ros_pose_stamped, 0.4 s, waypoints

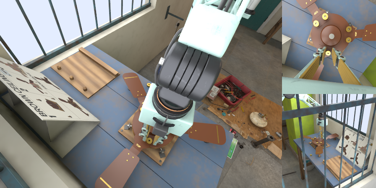R 1013 173 94, 1 -1 -100, -31 95 -1, 27. Camera 1219 201 610, -53 -27 -81, -59 80 12
pose: {position: {x: 1.0129, y: 0.1732, z: 0.0938}, orientation: {x: -0.155, y: 0.988, z: -0.004, w: 0.006}}
gripper: {position: 0.0272}

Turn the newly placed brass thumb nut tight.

pose: {position: {x: 1.0361, y: 0.1759, z: 0.0949}, orientation: {x: -0.155, y: 0.988, z: -0.001, w: 0.002}}
gripper: {position: 0.0265}
